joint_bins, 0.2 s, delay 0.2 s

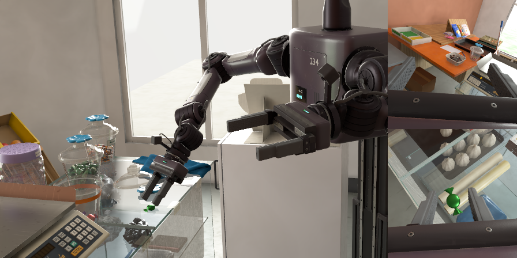R joints 61 69 -90 118 -22 -34 -87, 526 -200 35, 66 22 -72, 31 -95 0, 47. L joints 0 35 52 126 -61 -22 -107, 515 448 375, 100 -2 -7, -1 -99 13, 110. Torso joints 841. Base. Camera 883 1260 638, -31 -91 -26, -94 34 -6

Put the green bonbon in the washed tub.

127 127 127 127 130 128 127 108 128 128 128 128 128 128 128 255 128 128 128 128
